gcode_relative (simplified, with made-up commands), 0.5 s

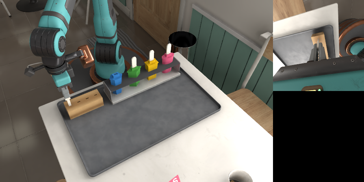R 440 -375 116, 0 0 -100, -100 10 0, 4. Camera 1082 -497 770, -56 38 -73, 57 82 -2

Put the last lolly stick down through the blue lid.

G91 G1 X0.0 Y0.2 Z22.9 A0.0 B0.0 C0.0 S0.1
